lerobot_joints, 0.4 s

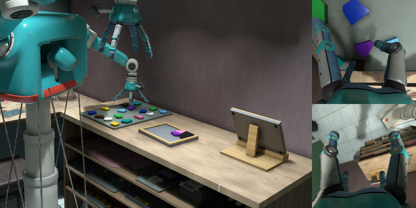R joints 108 59 -81 69 -69 105 125, 522 -294 504, 0 0 -100, 0 100 0, 126, tips 0 -73 123, 72 0 123, 0 72 123, -72 0 123. L joints -45 68 14 88 -102 60 -92, 107 686 47, 0 1 -100, 35 -94 -1, 64, tips 0 39 123, 93 0 112, 0 -39 124, -96 0 108. Torso joints 579. Base. Camera 985 -1274 676, -33 90 -28, 93 36 5
{"right_j1.pos": 107.8, "right_j2.pos": 58.8, "right_j3.pos": -81.0, "right_j4.pos": 68.7, "right_j5.pos": -69.2, "right_j6.pos": 104.9, "right_j7.pos": 124.5, "right_grip.pos": 100, "right_thumb_x.pos": 0.0, "right_thumb_y.pos": -72.6, "right_thumb_z.pos": 123.2, "right_index_x.pos": 72.4, "right_index_y.pos": 0.0, "right_index_z.pos": 123.3, "right_middle_x.pos": 0.0, "right_middle_y.pos": 72.4, "right_middle_z.pos": 123.3, "right_ring_x.pos": -72.4, "right_ring_y.pos": 0.0, "right_ring_z.pos": 123.3, "left_j1.pos": -45.3, "left_j2.pos": 67.8, "left_j3.pos": 14.2, "left_j4.pos": 88.1, "left_j5.pos": -102.3, "left_j6.pos": 60.0, "left_j7.pos": -92.4, "left_grip.pos": 51, "left_thumb_x.pos": 0.0, "left_thumb_y.pos": 38.8, "left_thumb_z.pos": 123.3, "left_index_x.pos": 92.5, "left_index_y.pos": 0.0, "left_index_z.pos": 111.8, "left_middle_x.pos": 0.0, "left_middle_y.pos": -39.0, "left_middle_z.pos": 123.5, "left_ring_x.pos": -96.1, "left_ring_y.pos": 0.0, "left_ring_z.pos": 108.5, "t1.pos": 579.4, "forward.pos": 0.0, "left.pos": 0.0, "turn_left.pos": 0.0}

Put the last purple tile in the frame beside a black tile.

{"right_j1.pos": 107.8, "right_j2.pos": 58.9, "right_j3.pos": -81.0, "right_j4.pos": 68.7, "right_j5.pos": -69.1, "right_j6.pos": 104.9, "right_j7.pos": 124.5, "right_grip.pos": 100, "right_thumb_x.pos": 0.0, "right_thumb_y.pos": -72.5, "right_thumb_z.pos": 123.2, "right_index_x.pos": 72.3, "right_index_y.pos": 0.0, "right_index_z.pos": 123.3, "right_middle_x.pos": 0.0, "right_middle_y.pos": 72.3, "right_middle_z.pos": 123.3, "right_ring_x.pos": -72.3, "right_ring_y.pos": 0.0, "right_ring_z.pos": 123.3, "left_j1.pos": -41.3, "left_j2.pos": 65.9, "left_j3.pos": 9.8, "left_j4.pos": 85.4, "left_j5.pos": -104.5, "left_j6.pos": 58.5, "left_j7.pos": -92.2, "left_grip.pos": 39, "left_thumb_x.pos": 0.0, "left_thumb_y.pos": 29.5, "left_thumb_z.pos": 123.4, "left_index_x.pos": 95.8, "left_index_y.pos": 0.0, "left_index_z.pos": 108.8, "left_middle_x.pos": 0.0, "left_middle_y.pos": -29.7, "left_middle_z.pos": 123.6, "left_ring_x.pos": -96.7, "left_ring_y.pos": 0.0, "left_ring_z.pos": 108.4, "t1.pos": 579.4, "forward.pos": 0.0, "left.pos": 0.0, "turn_left.pos": 0.0}
